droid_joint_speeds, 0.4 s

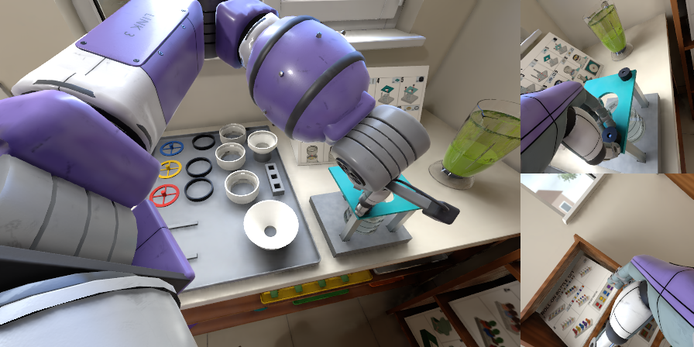R joints -38 16 4 130 66 41 43, 264 -314 94, 98 21 0, 21 -98 0, 96, tips 15 -12 123, 21 106 124, 4 106 125, -13 107 122. L joints 138 42 -117 133 54 -77 104, 457 109 165, 0 1 -100, -99 -10 0, 19, tips 16 -29 124, 24 -64 125, 6 -62 125, -10 -40 61. Torso joints 400. Base. Head 50 46. Camera 148 62 500, 45 53 -72, 76 -65 0

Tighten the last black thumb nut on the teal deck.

[0.00, 0.00, 0.00, 0.00, 0.00, 0.00, 0.00, 0.00, 0.000, 0.000, 0.000, 0.000, 0.000, 0.000, 0.000, 0.000, 0.000, 0.000, 0.000, 0.000, 0.27, 0.40, -0.36, -0.23, 0.58, 1.42, -2.28, 0.96, 0.000, 0.000, 0.000, 0.000, 0.000, 0.000, 0.000, 0.000, 0.000, 0.000, -0.003, -0.009, 0.000, 0.000, 0.000, 0.000, 0.00, 0.00]
